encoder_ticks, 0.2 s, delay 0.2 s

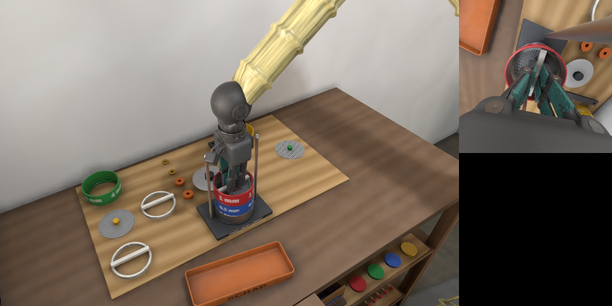R joints 131 15 37 105 130 50 -6, 713 -38 130, 0 0 -100, 87 -48 0, 9. Torso joints 596. Base. Camera 424 496 748, 37 -66 -65, -88 -47 -3
3539,2218,2467,3241,3522,2613,1982,9,596,0,0,2048

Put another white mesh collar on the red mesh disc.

3538,2217,2467,3240,3522,2613,1982,32,596,0,0,2048
